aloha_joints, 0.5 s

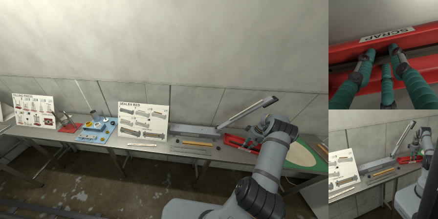R joints 49 -16 62 61 -15 62 -63, 590 -388 19, 7 -2 -100, -21 98 -3, 30. Torso joints 731. Camera 25 180 776, 77 10 -63, 13 -99 0
[0.855, -0.279, 1.086, 1.059, -0.269, 1.086, -1.100, 0.23, 0.731]

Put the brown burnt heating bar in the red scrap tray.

[0.853, -0.279, 1.060, 1.065, -0.277, 1.110, -1.107, 0.29, 0.731]
